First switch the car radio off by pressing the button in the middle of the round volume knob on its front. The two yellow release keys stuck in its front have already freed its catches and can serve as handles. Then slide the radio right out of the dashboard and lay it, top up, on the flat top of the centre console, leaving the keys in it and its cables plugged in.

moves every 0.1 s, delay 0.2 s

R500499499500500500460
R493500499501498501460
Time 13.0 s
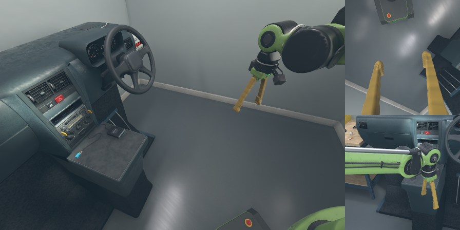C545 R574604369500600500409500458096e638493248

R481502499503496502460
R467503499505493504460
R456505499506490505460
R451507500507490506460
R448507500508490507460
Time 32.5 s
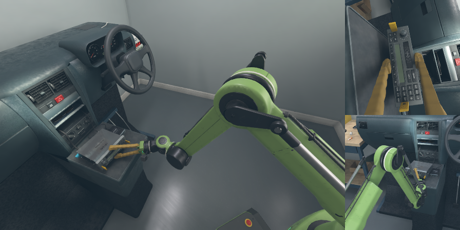C545 R420672356401510488489401505058e545557320

hold
hold
R499497499501500499506
R498496500499500495500
R496496501497500490500
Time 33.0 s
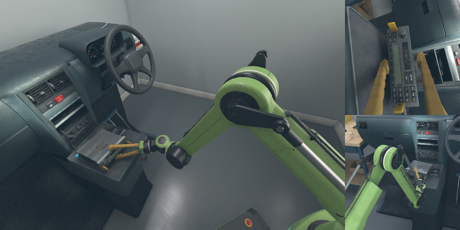C545 R420672356401512489487401505073e545556319

R495497501495500486500
R495499502493500483500
R494500502493500482500
R494501502493500482500
R494501501494500483500
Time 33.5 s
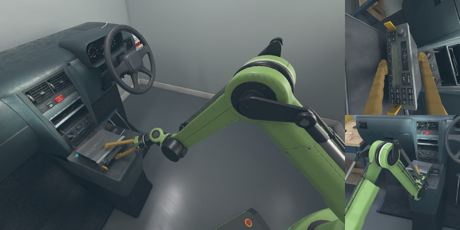C545 R417673357408538486461409514076e550546315

R494501501494500483500
R495502501494500484500
R498501500495500487500
R510498495497500492500
R523494489
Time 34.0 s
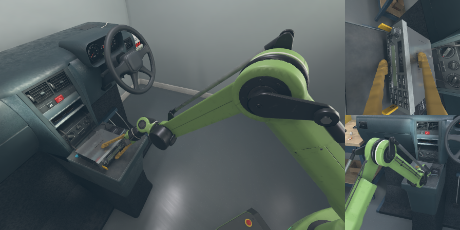C545 R415675358424562480435428523075e551543312

R534485485
R539478484
R536466484
R529460487500500500500
R518459491
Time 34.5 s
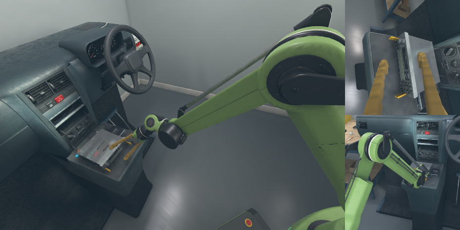C545 R433665352425563480433429524074e562529307

R509463495
R502479498
hold
R500498500
hold
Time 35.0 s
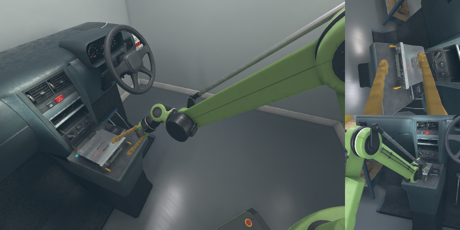C545 R438651350426564480433430524074e571519301

R500499499
hold
hold
R499500499
R499500499
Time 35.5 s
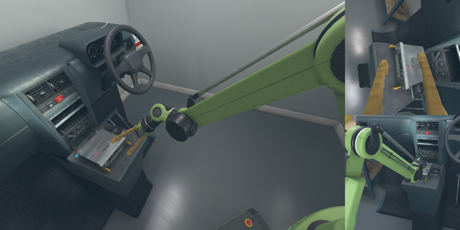C545 R438651350425564480433429524074e571519301

hold
hold
hold
hold
hold
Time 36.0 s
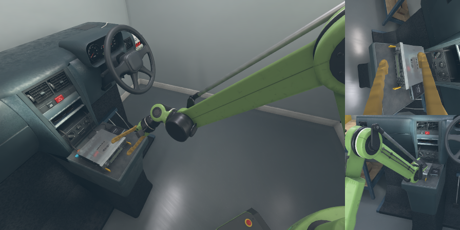C545 R438651350425564480433429524074e571519301

hold
hold
hold
hold
hold
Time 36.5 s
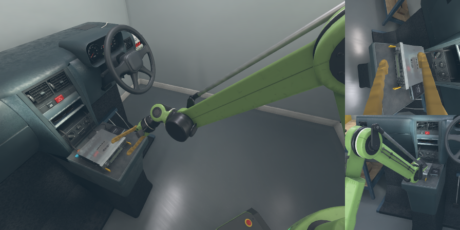C545 R438651350425564480433429524074e571519301

done
